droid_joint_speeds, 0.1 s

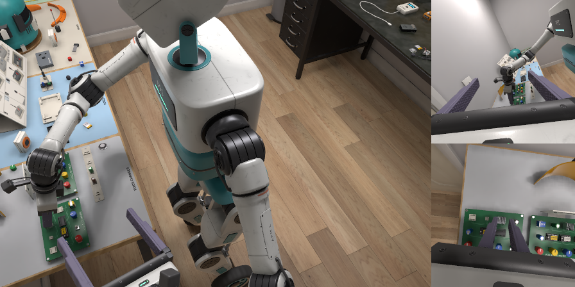R joints 60 5 -68 78 -140 93 64, 541 7 837, 29 -2 -96, -4 -100 1, 29. L joints 1 48 38 110 -47 88 -66, 368 291 1171, 29 -95 -7, -91 -26 -32, 128. Torso joints 371. Base. Camera 294 647 1814, -26 -57 -78, -92 40 2

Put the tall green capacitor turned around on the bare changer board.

[0.09, 0.21, -0.18, 0.37, 0.19, 0.23, 0.85, 0.78, 0.00, 0.00, 0.00, -0.01, 0.00, 0.01, -0.01, 0.00, 0.001, 0.000, 0.000, 0.00]
